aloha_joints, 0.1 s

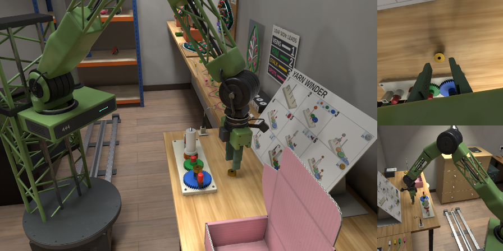R joints 0 42 101 -1 37 -47, 867 -1 44, 0 -1 -100, 75 -67 1, 39. Torso joints 585. Base. Camera 1128 -697 580, -45 75 -48, 86 51 0
[-0.002, 0.732, 1.771, -0.016, 0.639, -0.827, 0.38, 0.585, 0.000, 0.000, 0.000]

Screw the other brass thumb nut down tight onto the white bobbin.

[-0.003, 0.743, 1.772, -0.009, 0.628, -0.935, 0.38, 0.586, 0.000, 0.000, 0.000]
